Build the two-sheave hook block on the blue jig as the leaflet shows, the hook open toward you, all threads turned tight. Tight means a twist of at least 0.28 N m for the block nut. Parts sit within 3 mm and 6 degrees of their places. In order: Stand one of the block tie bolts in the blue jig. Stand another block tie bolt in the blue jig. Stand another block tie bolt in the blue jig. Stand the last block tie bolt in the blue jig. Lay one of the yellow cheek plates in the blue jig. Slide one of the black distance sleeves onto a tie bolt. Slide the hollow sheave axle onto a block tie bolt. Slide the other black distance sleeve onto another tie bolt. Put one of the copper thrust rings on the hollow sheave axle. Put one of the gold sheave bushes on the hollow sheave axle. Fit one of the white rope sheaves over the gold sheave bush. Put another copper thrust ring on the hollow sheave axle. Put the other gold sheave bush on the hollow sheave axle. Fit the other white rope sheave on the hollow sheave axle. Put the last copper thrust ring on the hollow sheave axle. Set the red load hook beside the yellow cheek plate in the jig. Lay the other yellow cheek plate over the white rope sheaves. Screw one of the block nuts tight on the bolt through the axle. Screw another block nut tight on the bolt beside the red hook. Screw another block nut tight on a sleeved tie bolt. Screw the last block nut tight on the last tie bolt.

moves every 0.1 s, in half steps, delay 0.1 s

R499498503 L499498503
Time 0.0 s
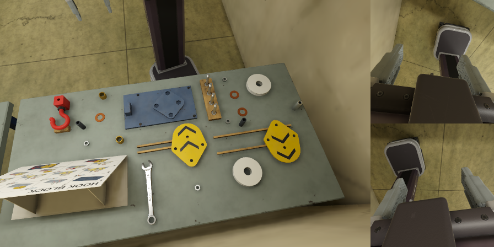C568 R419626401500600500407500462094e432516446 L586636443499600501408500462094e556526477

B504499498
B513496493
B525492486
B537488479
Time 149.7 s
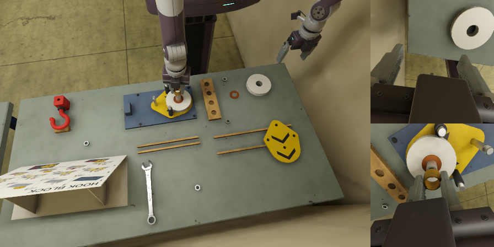C568 R491680357500600500400500508029e486556372 L607672394500600500401500483094e605545396

R497522504
R497512504
R498506501
R500504500
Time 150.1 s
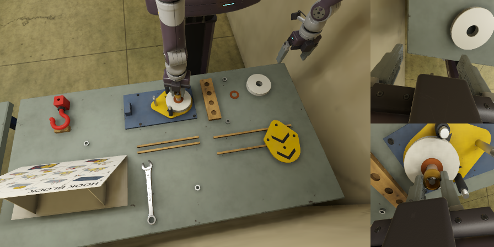C568 R491685357500600500400500508029e486559371 L607672394500600500401500483094e606544396

R498504501
hold
hold
hold
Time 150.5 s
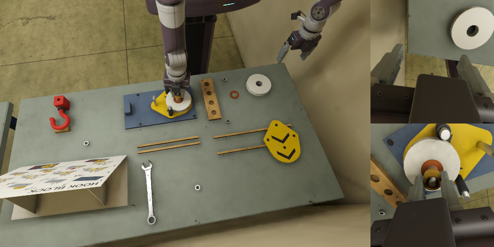C568 R491685357500600500400500508029e486560371 L607672394500600500401500483094e606545396

R499510503
R499524503
R498526501
R498518501
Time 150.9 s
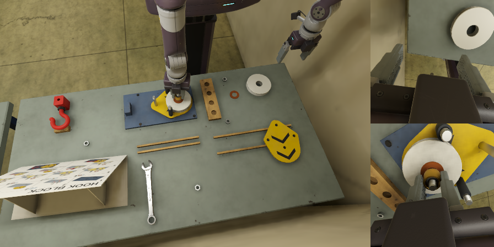C568 R491690357500600500400500508029e487564369 L607672394500600500401500483094e606545396

R499508503
R499502503
hold
hold
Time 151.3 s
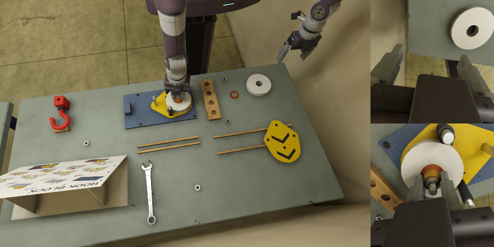C568 R491691357500600500400500508029e487565369 L607672394500600500401500483094e606545396

R499500503500500500514
hold
R498500501
hold
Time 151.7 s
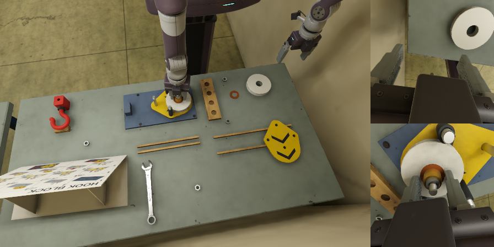C568 R491691357500600500400500508043e487565369 L607672394500600500401500483094e606545396

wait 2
R498480501 L495504498500514500500
R499460503 L491510496500528500500
R507442505500494500500 L487520491500546500500
R521436510500486500500 L484526486500562500500
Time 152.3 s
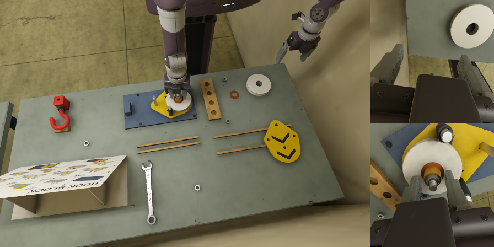C568 R491685357500600500400500508043e487558372 L606674393499600500400499497094e605547393

R547458517500468500500 L483530484499572498500
R571490525502452499500 L482534482499578498500
R590512531502442499500 L482534482500578500500
R600518534500436500500 L480534483500578500500
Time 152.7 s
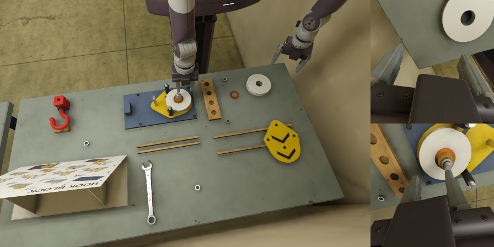C568 R503679361500600500402500482043e496555377 L603681389500600500413500549094e603554387

R601520536500432500500 L480532483499578498500
R602522538501432497500 L481532485497578499500
R602522538501432497500 L481530485500574500500
R601522536501432497500 L482528487500566500500
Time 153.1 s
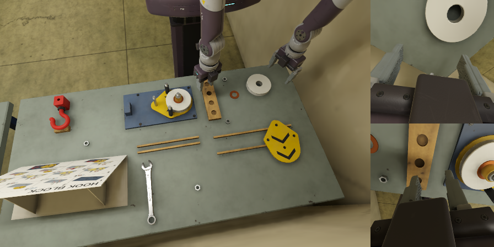C568 R522683367499600500418499443043e508559382 L600687386500600500448500585094e601560383

R601522536501432497500 L485522488499554498500
R601522536501434497500 L488516490497544499500
R593520534501440497500 L490512494498530501500
R582518530501446497500 L494508496500520500500
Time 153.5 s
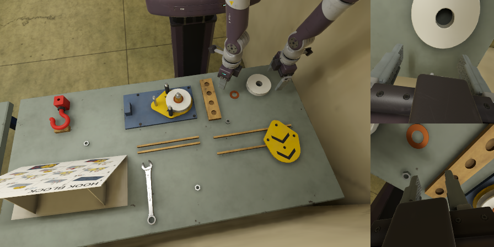C568 R543688374500600500455500411043e521566389 L597693383500600500488500599094e599566379

R564512524501456497500
R547510519501466497500
R534506514499476498500
R526504511499482498500
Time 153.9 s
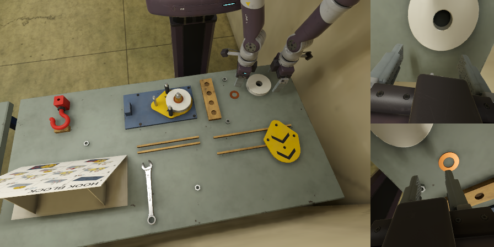C568 R558691379500600500486500401043e529572394 L596694382500600500497500600094e598567379

R521504510500486500500
R520504508500486500500
R520504508500488500500
R517504507501488497500
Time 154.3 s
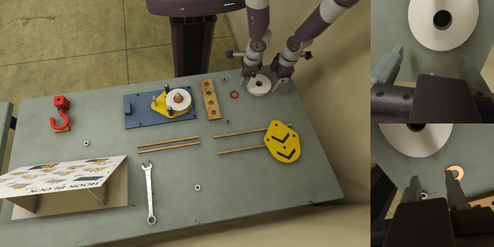C568 R563692381500600500498500400043e531575396 L596694382500600500496500600094e598567379

hold
R501500502
hold
hold
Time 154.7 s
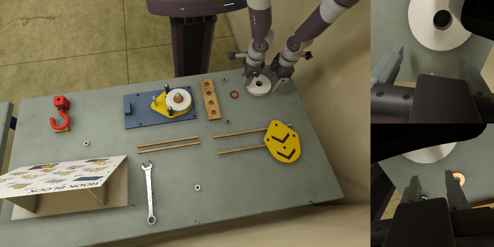C568 R566693382500600500503500400043e532576397 L596694382500600500496500600094e598567379

hold
hold
L496498502
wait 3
R496508502500500500460 L493504508
R496520500500500500460 L489514514
R497530499500500500469 L490526512
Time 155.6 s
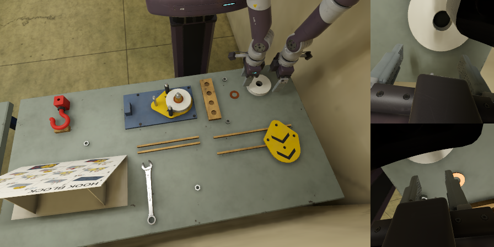C568 R565695382500600500503500400016e532578396 L595695383500600500496500600094e598569378

R498532501 L496532504
R496532502 L498534501
R496530502 L498532501
R498524501 L496526502
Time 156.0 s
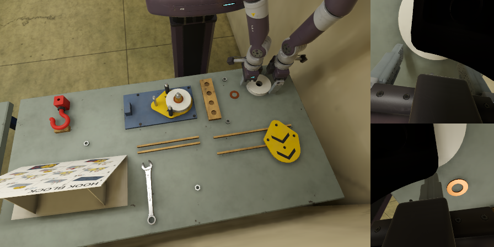C568 R565702381500600501503501400000e533585396 L595702384500600500496500600094e599576377

R499516503 L496516502
R503506501 L494506501
R505500502 L490502503
R505498502 L489498501
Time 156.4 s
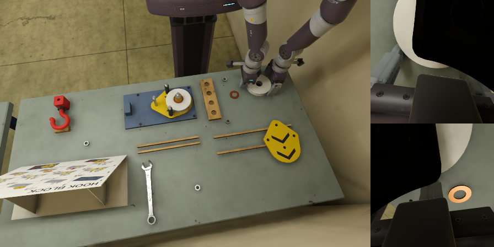C568 R566705381500600501503501400000e534587396 L594705384500600500496500600094e598579376

R505498502 L489498501
R505498502 L491498500
R507498501 L492498502
L492498502
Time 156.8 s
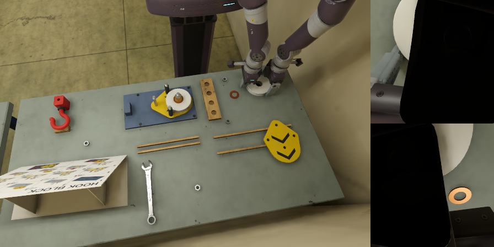C568 R567705382500600501503501400000e534588396 L593706384500600500497500600094e597579376

Le505504493
hold
hold
hold
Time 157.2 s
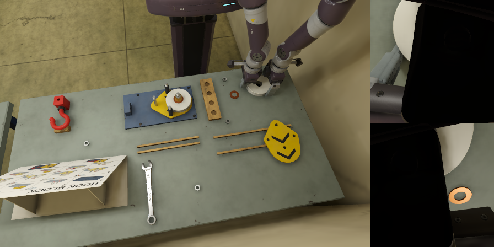C568 R566705382499600501503501400000e534588396 L593706384501600500497500600094e597579375

R510498502 L490498503
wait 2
R511492499 L490494503499500503500
R511486499 L490490503
R512482501 L491484505
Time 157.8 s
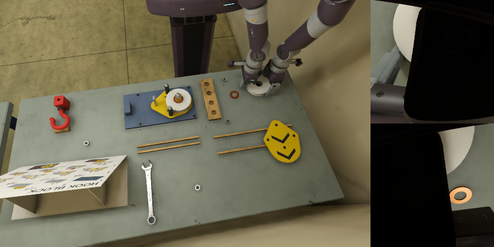C568 R566705382499600501503501400000e534588396 L593705384501600500497500600094e597578375

R513478500 L491480505
R513478500 L489480505
R513480500 L488482504
R513486500498500496500
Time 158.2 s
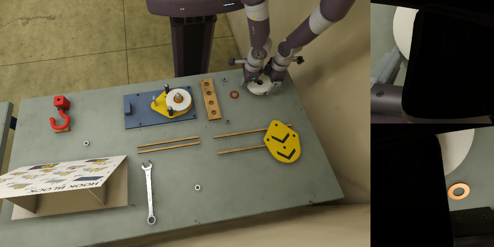C568 R566702382499600501503501400000e534585396 L593702384501600500497500600094e597576375

L488494504
hold
hold
R501490497 L476492501
R485484492 L460488496
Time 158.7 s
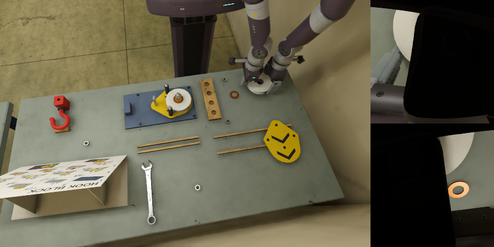C568 R566701382499600500503500400000e533584396 L593701384501600500497500600094e595574375

R464478487 L439480490
R448472481 L420476484
R432468476 L404470479
R421464473 L393466475
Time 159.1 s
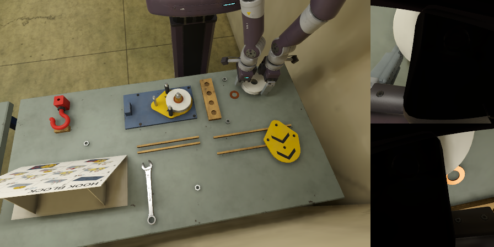C568 R557698379499600501503501400000e530578393 L583698381501600500497500600094e585572372

R417462473 L388464474
R418462470 L387464472
R417462468 L388464469
R417464468 L386464470
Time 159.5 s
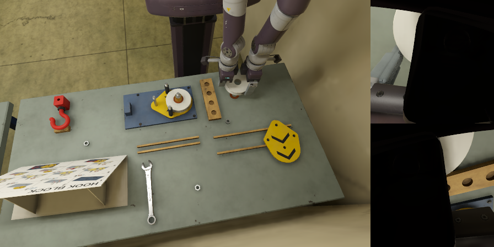C568 R533691373499600501502501400000e516566385 L560691375502600500497500600094e556563370

R418464467 L388464469
R418464467e430464482 L387464467
R419464465e427466481 L389462467e456482520
R419464465 L386462466
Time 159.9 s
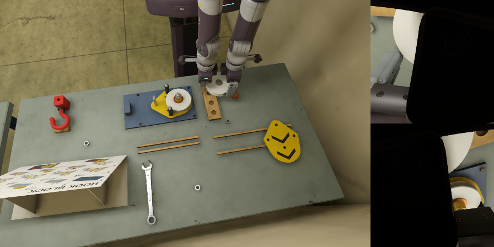C568 R514685368499600501502501400000e505560381 L542685371501600501497499600094e542558374

R418464467 L384462467
R419466469 L384462467
R428470474 L393466474
R438474475 L402470475
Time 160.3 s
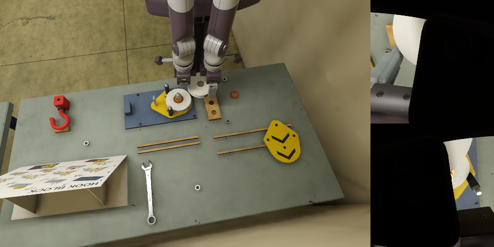C568 R492678362500600501503501400000e485552376 L520678364504600502497499600094e526553381

R448478477 L412476477
R458486479 L420484480
R467498483 L430496482
R479510486 L441508485
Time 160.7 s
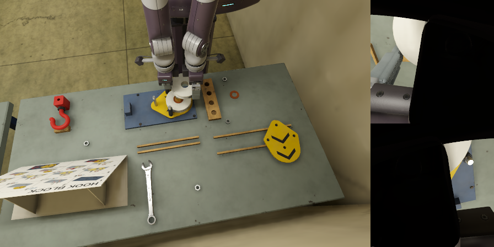C568 R478675358499600500503500400000e475550374 L506675360504600502496499600094e520555384

R494516492 L457512490
R506514495 L470510493496502509500
R514506497 L478502496
L479496495
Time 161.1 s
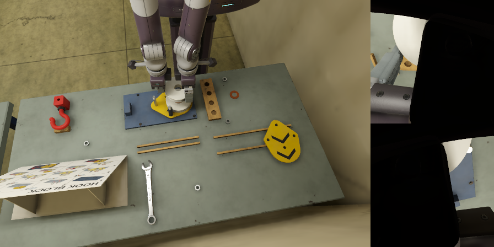C568 R474678357499600500503501400000e473553372 L502678359503600502495498600094e518558383

hold
hold
R513512495 L477508494
R514528493 L478524491
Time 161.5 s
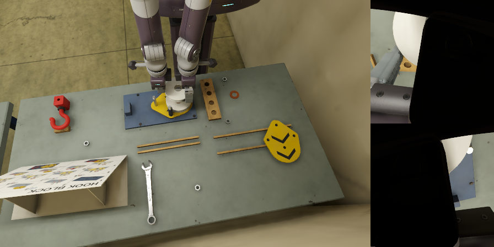C568 R474679357499600500503500400000e473554371 L502679359503600501495499600094e518559383

R515534495 L478530491
R516530496 L478526493
R517520498 L479516495
R517510498 L479506495
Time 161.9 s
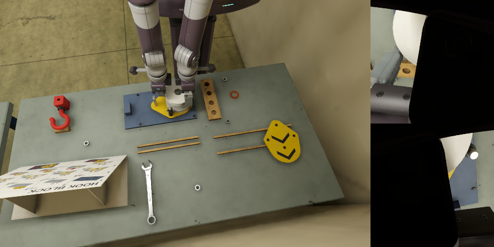C568 R474686356499600501503501400000e473560368 L502686359503600502495498600094e517565381

R516506496 L479502495
R514504497 L478500496
L478498493
hold
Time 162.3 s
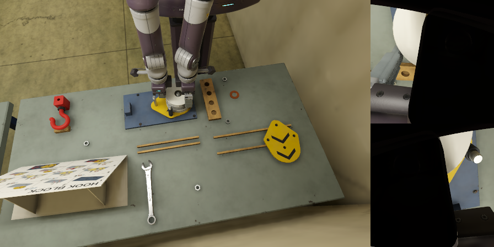C568 R474688356500600500503500400000e473562368 L502688359502600501495499600094e517567381

R517496498
R517496498 L479492495
hold
R516498496 L479494495
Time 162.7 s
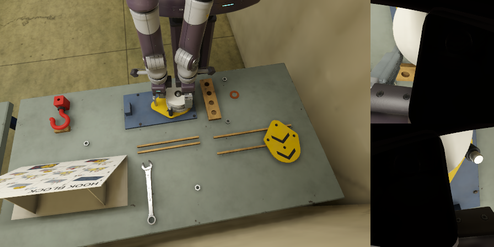C568 R474688356500600500503500400000e473562368 L502688359502600501495499600094e517567380

R516508496 L479504495
R517518498 L479514495
R515518499e508522503 L478516496e493512499
R514514497 L477510494e492514497
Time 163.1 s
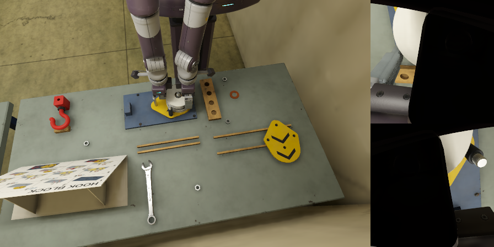C568 R474691356500600500503500400000e473564367 L502691359503600501495499600094e516569380

L479502495e492506502
Le496500502
hold
hold
R505496497 L488494495
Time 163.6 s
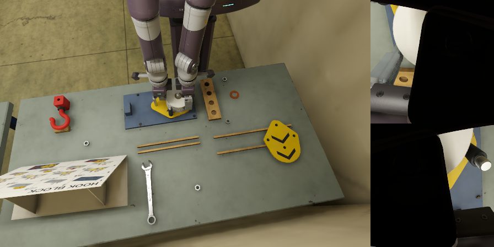C568 R474693356500600500503500400000e473566367 L502693359502600501495499600094e516571379

R494492496 L497492495
R493478499 L504486498
R496462502 L506476499
R501448502 L504460500
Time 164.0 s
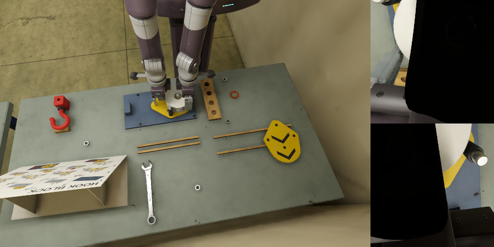C568 R472691355500600500503500400000e472565368 L502692358501600500496500600094e517570379

R501442502 L503448501
R502452504 L504448503
R502466504 L502454504
R501482502 L501466502
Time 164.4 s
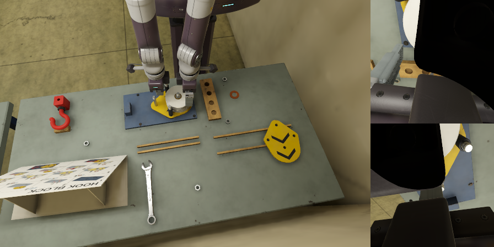C568 R472680355500600499503499400000e471555372 L502683358500600499497500600094e519561381

L501478502
L503488501
hold
hold
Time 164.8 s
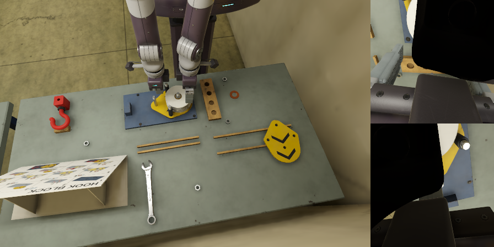C568 R472678355500600500503500400000e471553373 L502678358500600500497500600094e520557382

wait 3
R504498503
R505498502 L504498503
hold
hold
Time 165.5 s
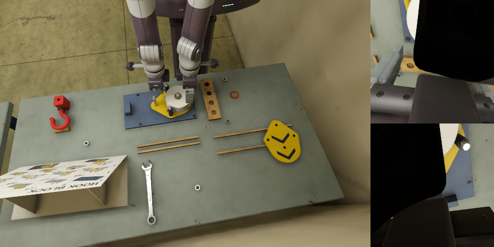C568 R473678355500600500503500400000e472553373 L503678358500600500497500600094e520557382

R502498504
R502494504500500500540 L504500503
R506480504500502500540 L517498507500492500500
R516468505500506500540 L537496515500484500500
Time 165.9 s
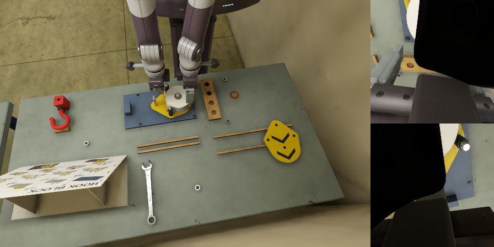C568 R473677355500600500502500400034e472552374 L504678358500600500495500600094e520557382

R541474511500516500526 L561494523500472500500
R568490515500524500500 L582494530500464500500
R587508517500532500500 L595494533500458500500
R594522517500536500500 L599494533500454500500
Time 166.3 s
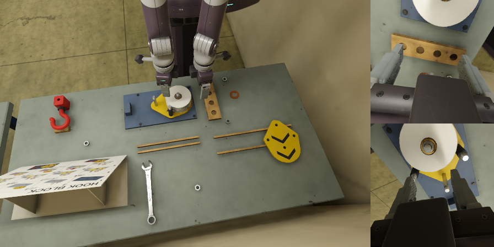C568 R483674358500600500489500401060e478549376 L517677363500600500474500597094e526553381

R598530517500538500500 L600494534500454500500
R602534520501540497500 L600494534502454499500
R606534523501542497500 L601494536502454499500
R606534523499542498500 L602494538500454500500
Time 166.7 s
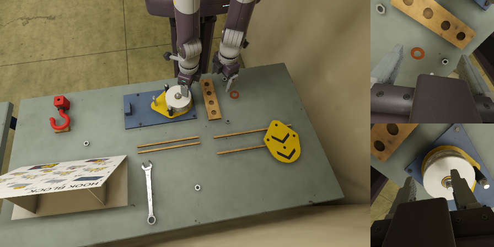C568 R504681361500600500461500408060e493555376 L538676370500600500443500582094e539549379

R607532520499540498500 L602494538500454500500
R607532520499540498500 L601494536500452500500
R605532521501540497500 L600494534502454499500
R602534520501540497500 L600492534502454499500
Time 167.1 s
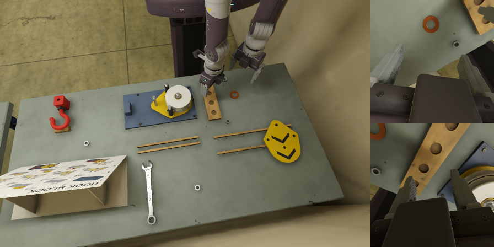C568 R526688365499600500436499423060e510563380 L559674377499600499419499558094e557547378

R599534519501540497500 L599492537501454497500
R592530518499536498500 L599494535501454497500
R578524517499530498500 L600494534501454497500
R563520513500524496500 L599494535501454497500
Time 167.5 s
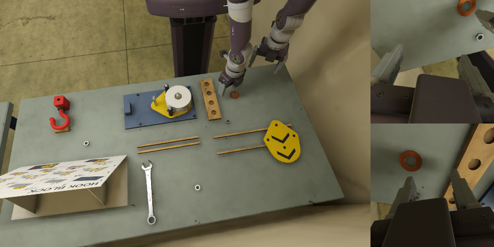C568 R548695369499600500416499446060e525575386 L583673385498600500403499524094e584546384

R545514509500518496500 L593492534501456497500
R528508506499512498500 L587492530501458497500
R511504504 L571494525501466497500
L555496519501474497500
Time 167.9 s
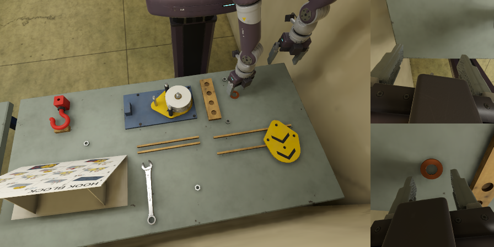C568 R556697370500600500411500454060e528578388 L601672392499600500400499494094e600545394

L539496514501482497500
L526496507499488498500
L513496503e483504533
L504498503500498500500
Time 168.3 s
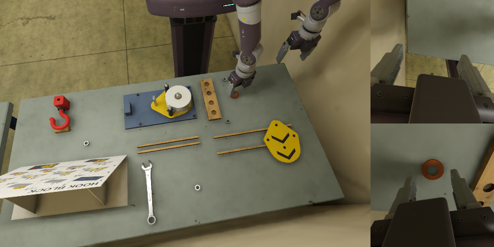C568 R555697370500600500411500454060e528578388 L607672394499600499401499484094e604545397

Le478504522
Le480504519
Le480504519
Le480504519
L496498500
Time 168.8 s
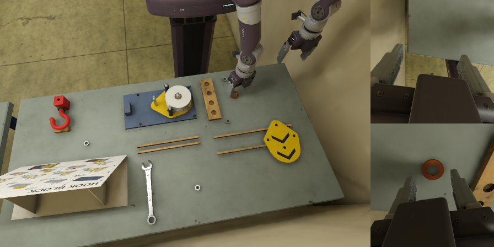C568 R556697370500600500411500454060e528579388 L607672394499600500401499484094e603545398

R496498500 L495496498
Le478504518
L496498502e479504520
Le479506520
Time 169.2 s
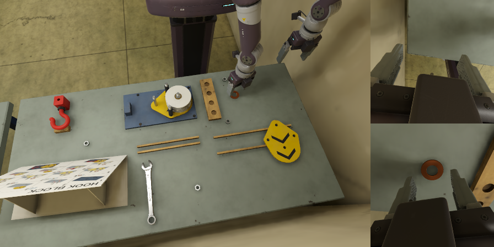C568 R555697370500600500411500454060e528578388 L607672393499600500401499484094e603544398

Le479506520
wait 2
R498510501
R498524501
R498530501
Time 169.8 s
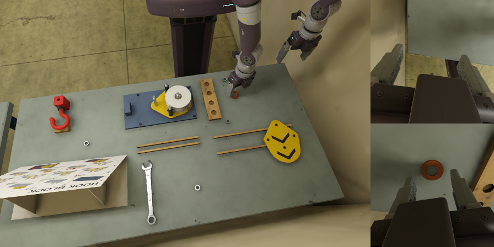C568 R555699370500600500411500454060e528581388 L607672394499600500401499484094e603544398

R498530501
R498524501
R498516501
hold
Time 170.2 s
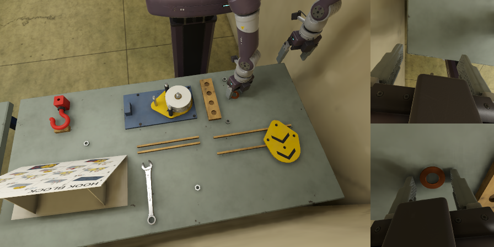C568 R555705370500600500411500454060e528586387 L607672393499600500401499484094e603544398

R498502501
hold
hold
R498500501
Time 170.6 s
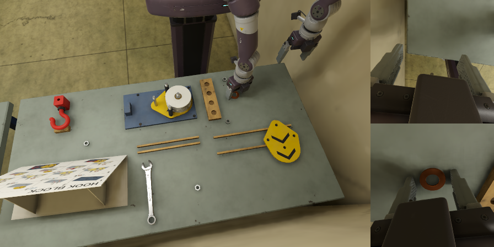C568 R555705370500600500411500454060e528586387 L607672394499600500401499484094e603545398

R498498501
hold
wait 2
R496498502500502500460
R496498502500502500460
